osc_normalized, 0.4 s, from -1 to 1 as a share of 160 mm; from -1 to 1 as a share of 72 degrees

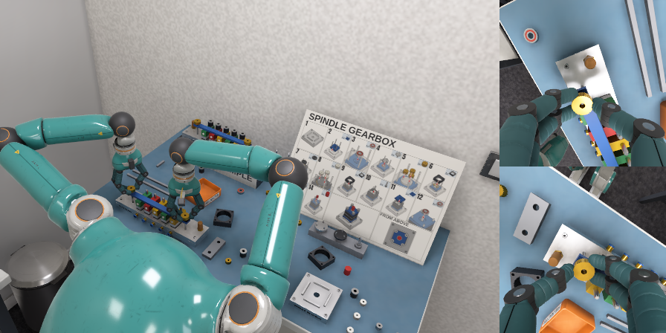R 342 146 90, 0 0 -100, -58 82 -1, 15, tips 0 -17 146, 12 15 146, -12 15 146. L 339 359 90, 0 -1 -100, 91 -41 1, 14, tips 0 18 145, 12 -14 146, -12 -13 146. Base. Camera -378 -455 1014, 69 38 -62, 53 -85 7

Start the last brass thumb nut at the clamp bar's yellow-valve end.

[-0.016, 0.003, -0.002, 0.004, 0.001, -0.700, 1.00, 0.000, 0.000, 0.000, 0.000, 0.000, 0.000, 0.000, 0.000, 0.000, -0.002, -0.010, -0.001, 0.000, -0.001, -0.690, 1.00, 0.000, 0.000, 0.000, 0.000, 0.000, 0.000, 0.000, 0.000, 0.000, 0.000, 0.000, 0.000]
